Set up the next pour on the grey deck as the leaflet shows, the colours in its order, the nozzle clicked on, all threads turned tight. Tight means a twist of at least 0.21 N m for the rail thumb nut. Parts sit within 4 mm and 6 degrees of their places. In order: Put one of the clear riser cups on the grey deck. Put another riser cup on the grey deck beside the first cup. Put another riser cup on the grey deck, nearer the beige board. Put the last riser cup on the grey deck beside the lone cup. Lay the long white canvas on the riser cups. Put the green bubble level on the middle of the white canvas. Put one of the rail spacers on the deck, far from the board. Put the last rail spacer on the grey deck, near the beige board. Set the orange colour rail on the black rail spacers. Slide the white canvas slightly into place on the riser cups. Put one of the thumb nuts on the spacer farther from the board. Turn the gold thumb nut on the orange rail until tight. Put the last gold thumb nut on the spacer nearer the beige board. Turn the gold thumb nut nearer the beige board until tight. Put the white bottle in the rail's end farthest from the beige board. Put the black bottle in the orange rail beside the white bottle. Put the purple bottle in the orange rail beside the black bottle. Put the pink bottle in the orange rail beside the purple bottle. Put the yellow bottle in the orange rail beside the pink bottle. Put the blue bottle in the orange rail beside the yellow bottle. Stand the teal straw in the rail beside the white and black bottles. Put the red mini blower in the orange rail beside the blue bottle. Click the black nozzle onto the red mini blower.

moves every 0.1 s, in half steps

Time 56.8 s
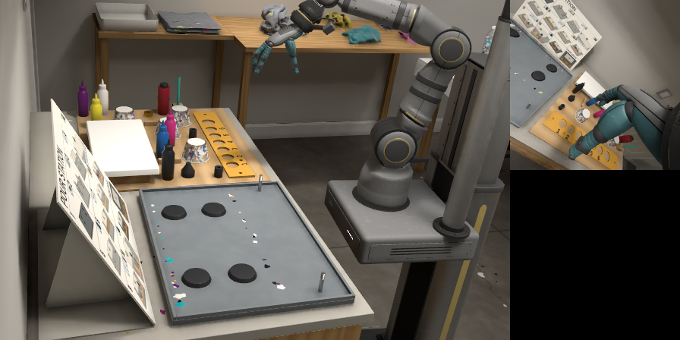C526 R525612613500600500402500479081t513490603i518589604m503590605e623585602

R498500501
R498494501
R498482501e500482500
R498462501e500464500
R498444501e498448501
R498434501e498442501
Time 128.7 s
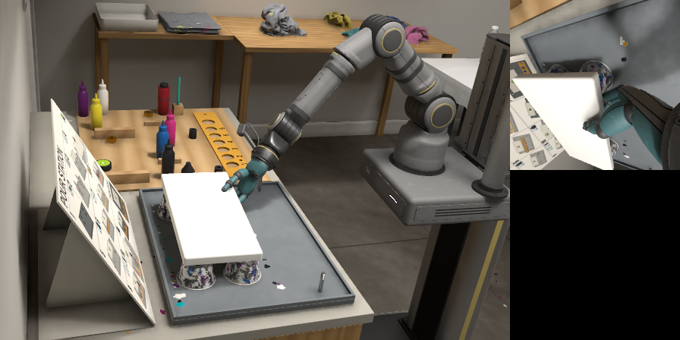C526 R501664545439500421500600500013t512527604i519552604m503553605e583583605

R498514501
R498510501i499487495
R500506500
hold
R501500502
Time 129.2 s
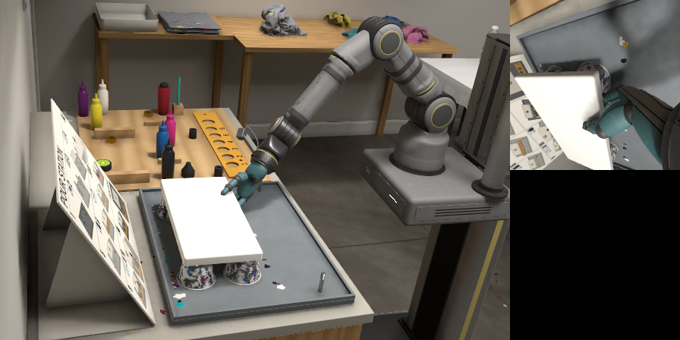C526 R501666545439500421500600500013t513527604i519552604m503553605e582585604

hold
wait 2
R500494500
R500490500
R500490500500498500500
R501496502
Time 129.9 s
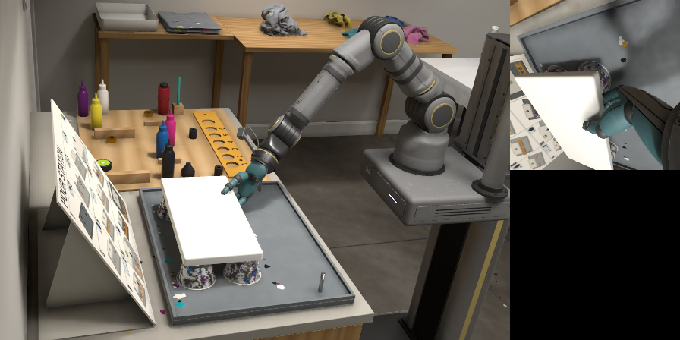C526 R501666545439500421500600500013t513527604i519552604m503553605e582584604

R501504502
R500508500498498501500
hold
Ri498486494
hold
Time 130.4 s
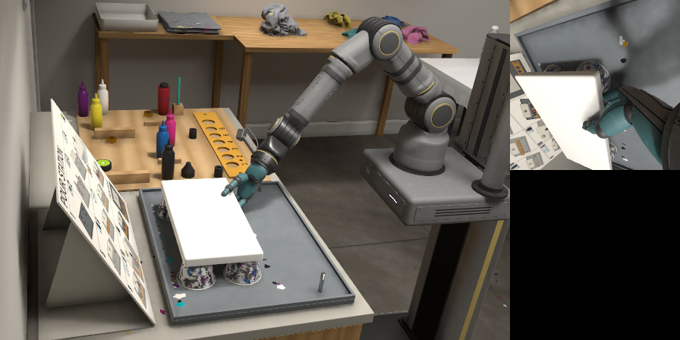C526 R501667545440500420500600500012t513527604i519552604m503552605e582585604

hold
hold
R501492502
R501488502
R499488503500496500500
R499496503500494500500
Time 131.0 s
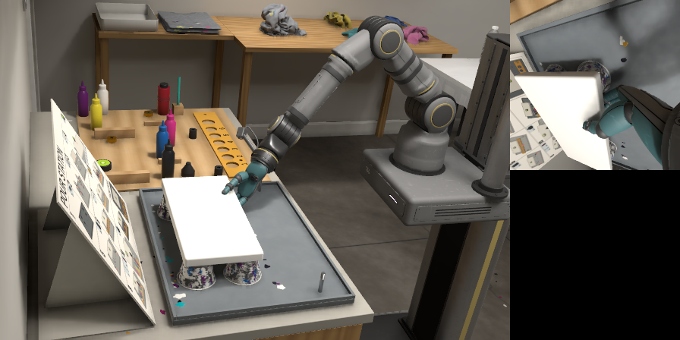C526 R501665545441500419500600500012t513527604i518552604m503553605e582584604

R499504503
R498508501
R500508500
hold
hold
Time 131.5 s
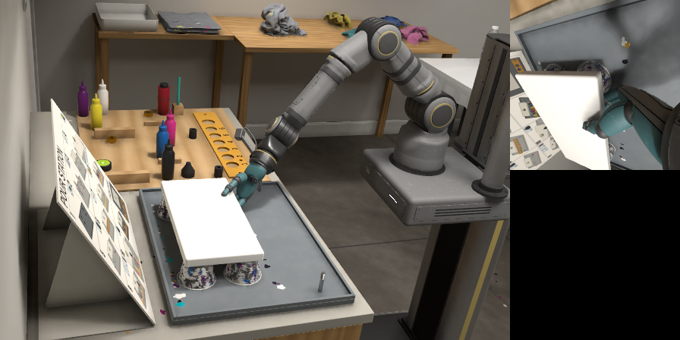C526 R501667545442500418500600500012t513527604i518552604m503552605e581585605

R501500502
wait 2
Rt501517493i499491497m501495498
Rt500503500i500498500m500499500
Rt500499500i500501500m500501500
Rt500499500i500502500m500502500
Rt500499499i500502500m500502500
Rt500498499i500502500m500503500
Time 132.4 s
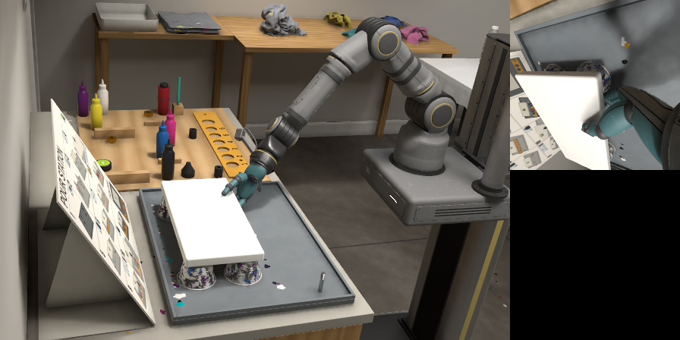C526 R501667545442500418500600500018t512524604i518554604m503555605e581585605

Rt500491500i500508501m500507500
Rt500487500i500514501m500512500
Rt500484500i500519501m500516500
Rt500488500i500517500
Ri500514499m501507500
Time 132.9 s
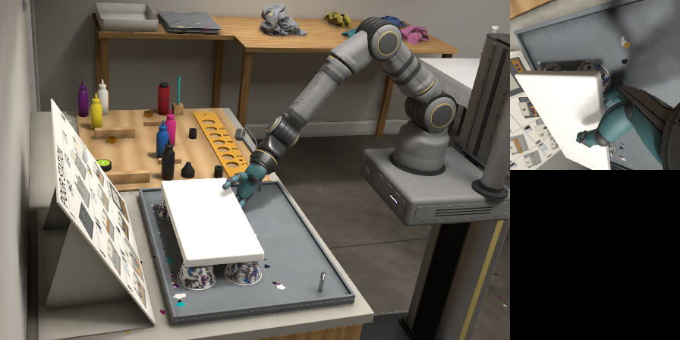C526 R501667545442500418500600500054t512507604i517575606m503572605e581585605

Ri501510499
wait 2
Ri501502499
Ri501500499
Ri501500500
Ri501500500
Ri501500500
Ri501499500
R501498508
R513498523
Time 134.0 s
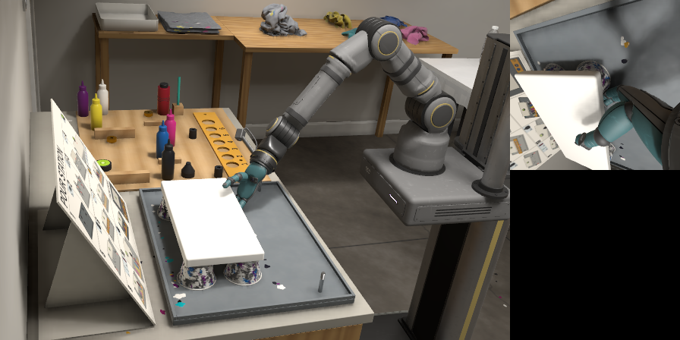C526 R502667545442500418500600500058t512505604i517578605m504573605e581585605

R524498538i501499500
R533498551
R537498556i501499501
R537500556
R534488549i500499500
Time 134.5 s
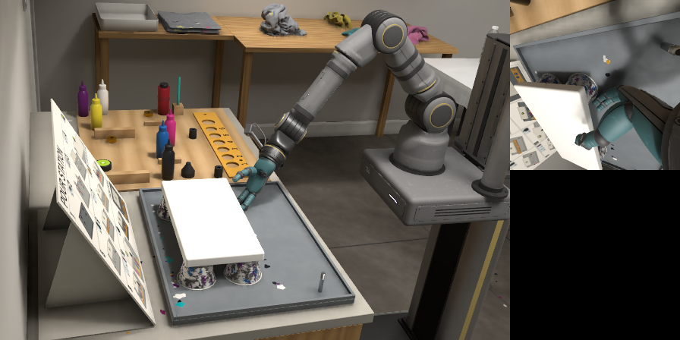C526 R507666553442500418500600500058t512505604i519577606m504573605e585581608

R522462534i499497500
R510430520503496501500i499496500
R494402513509492505500
R484398515515486511500
R472418522524482518500
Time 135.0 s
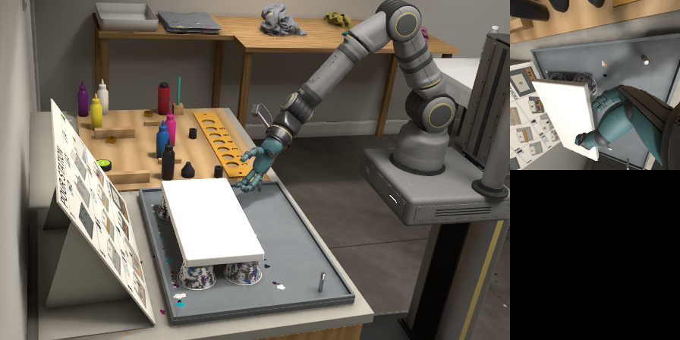C526 R509654558445501417498600503056t512505604i518573606m504573605e593574612

R465444527530478522500
R462468528534474525500
R462480528534472525500
R462484528534472525500
R463486527534474525500
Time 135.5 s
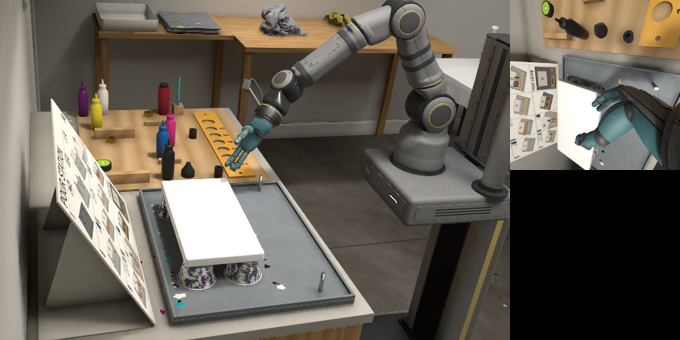C526 R503647563458512410480595522056t512505604i518573606m504573605e594573612

R463486527534474525500
R463486525534474527500
R461486526534472525500
R461486526534472527500
R463484527534472525500
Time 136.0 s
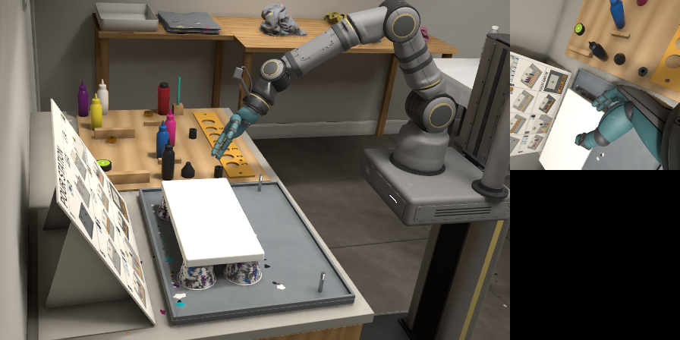C526 R496645568472527408459583537056t512505604i518573606m504573605e591575612

R463486527532474526500
R465484527532474526500
R463486525534474525500
R463486525534474525500
R465486525534474525500
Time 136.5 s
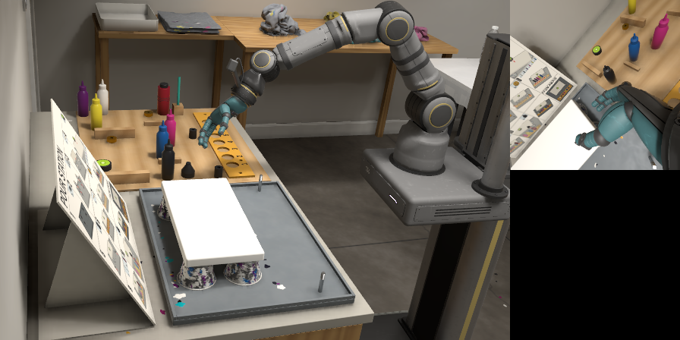C526 R490643573482543412438565544056t512505604i518573606m504573605e588577611

R466486524532474526500
R470490523528478523500
R480492514519484516500
hold
hold
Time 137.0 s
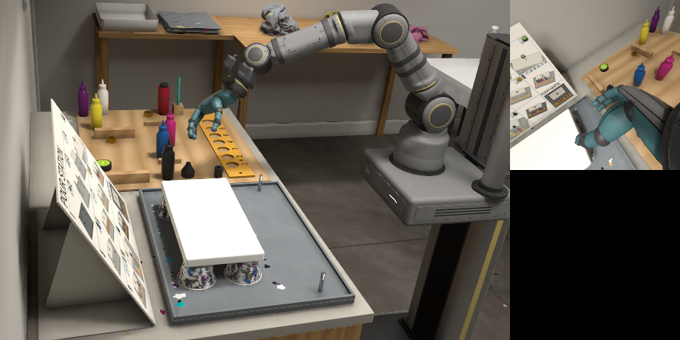C526 R485641577488556418424548544056t512505604i518573606m504573605e586579611

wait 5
R500500500
hold
hold
B502499500
B511497500
B526493500
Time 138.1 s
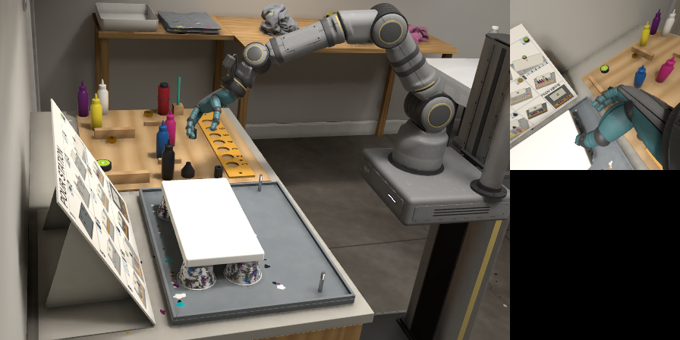C526 R483641577487556418424547544056t512505604i518573606m504573605e585579611

B542488500
B553484500
B558483500
B558483500
B553484500
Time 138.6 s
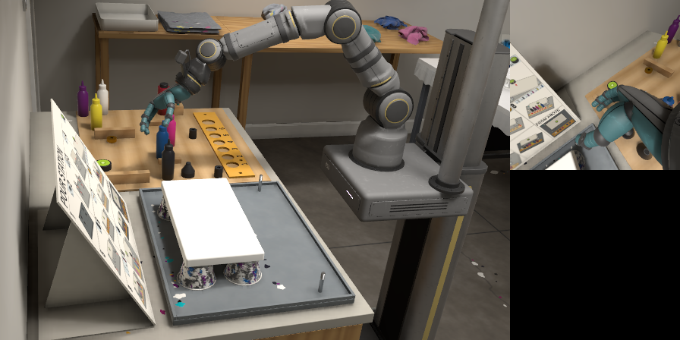C526 R454641577488556418424548544056t512505604i518573606m504573605e559579612

B543487500
B529491499
B514496499
hold
hold
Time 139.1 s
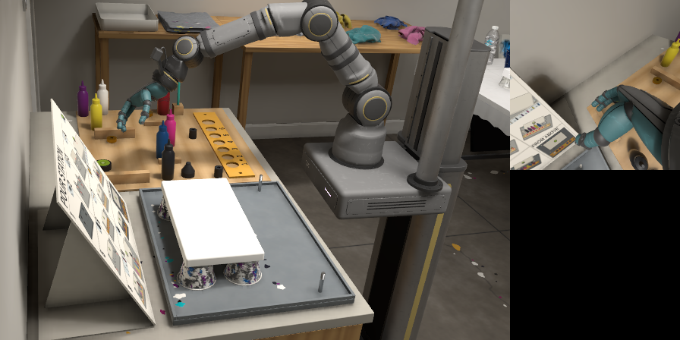C526 R444641577488556418424548544056t512505604i518573606m504573605e545579612

hold
hold
hold
hold
R492506507510492503500
R482512514520482507500
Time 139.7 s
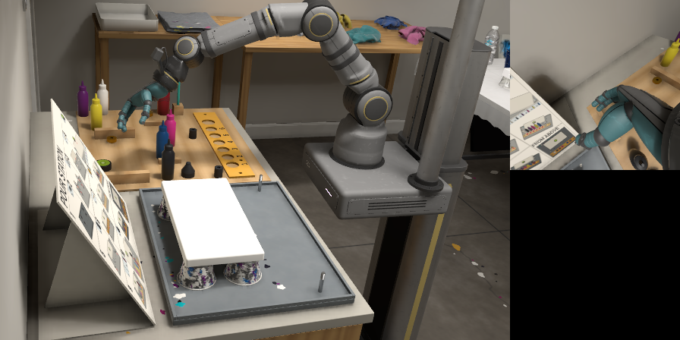C526 R444641577488557418424547544056t512505604i518573606m504573605e545579612

R473520519532474509500
R468524523537468511500
R468526523539468511500
R468528523539466512500
R468528523537466513500
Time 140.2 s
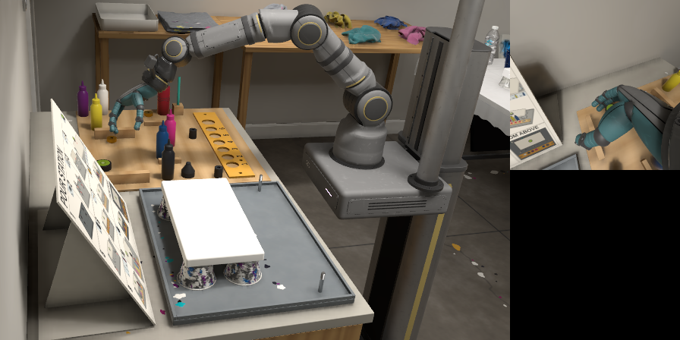C526 R439646582498573432413532537056t512505604i518573606m504573605e539585611

R468528523537466513500
R468528523537466513500
R470528523539468512500
R470528523539468512500
R469528521539468512500
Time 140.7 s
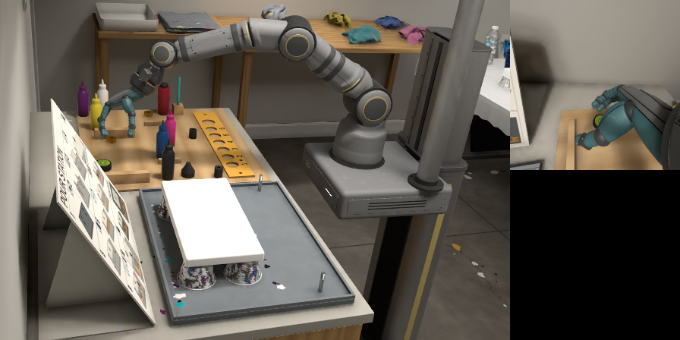C526 R433652587505588454404517522056t512505604i518573606m504573605e533592611

R469528521539466512500
R469528521539466512500
R470528523537466513500
R472530522537466513500
R472532522537466513500
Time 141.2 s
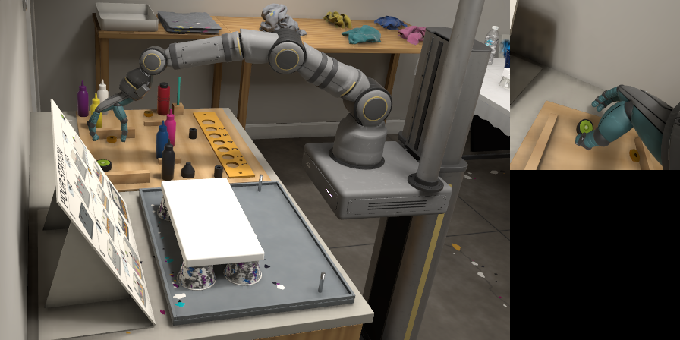C526 R427658592505598479400505503056t512505604i518573606m504573605e528600610

R473534519537468511500
R477544518532474509500
R484552513522482506500
R490544508513490506500
hold
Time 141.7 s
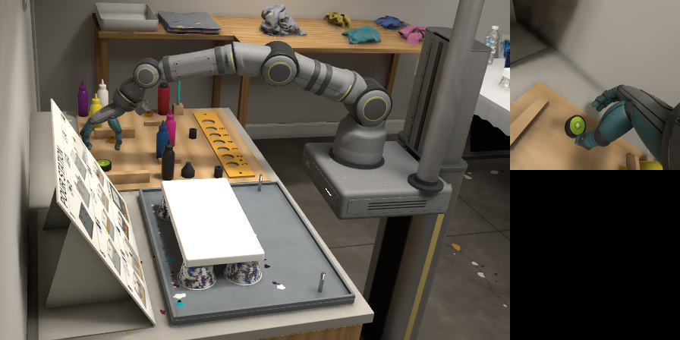C526 R423667595501600499401501486056t512505604i518573606m504573605e525608610

R499510503503498501500
hold
hold
hold
R528490472500492500500
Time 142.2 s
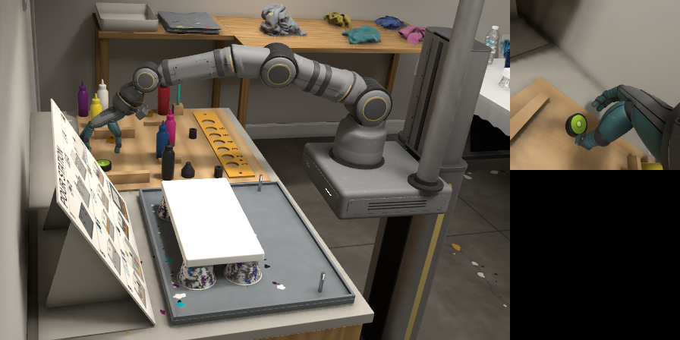C526 R423668596500600500401500485056t512505604i518573606m504573605e525608610

R555482444500486500500
R585474415500478500500
R601472402500474500500
R607472395500472500500
R608474393499472498500
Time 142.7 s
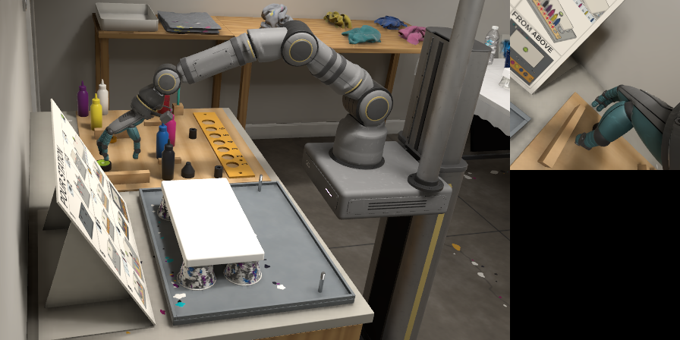C526 R439664579499600500404500471056t512505604i518573606m504573605e534593605

R608474393499472498500
R609474395499472498500
R607472395500472500500
R607472395499472498500
R607472395499472498500
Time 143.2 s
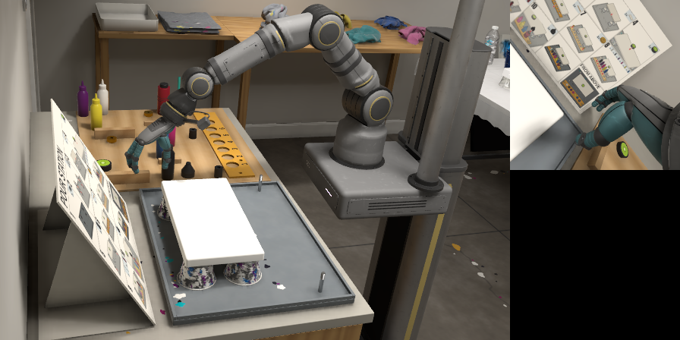C526 R460659558499600500411499454056t512505604i518573606m504573605e547581601

R607474395499472498500
R607474395500472500500
R606474394500472500500
R606472394500472500500
R605472396501472497500
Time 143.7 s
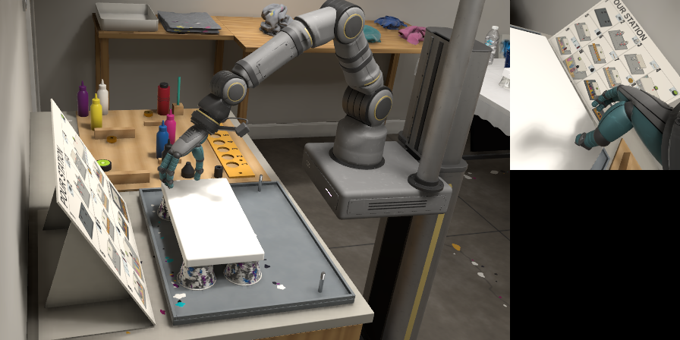C526 R480654538499600500422499438056t512505604i518573606m504573605e557575598

R601476402501474497500
R592480412499476498500
R566486438
R535490465500490500500
hold
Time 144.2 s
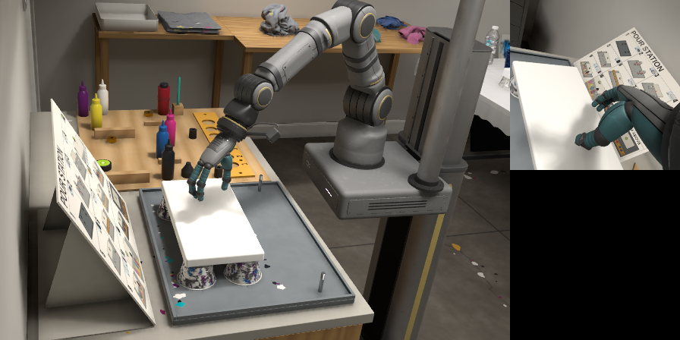C526 R495651524500600500430500429056t512505604i518573606m504573605e563574596

R501498497500498500500
hold
hold
R499514503
R499530503
R499542503
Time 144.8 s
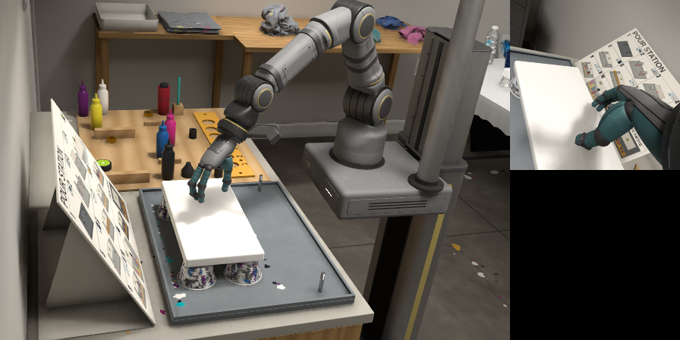C526 R495652524500600500430500428056t512505604i518573606m504573605e562574595

R499544503
R499544503
R499542503
R499530503
hold
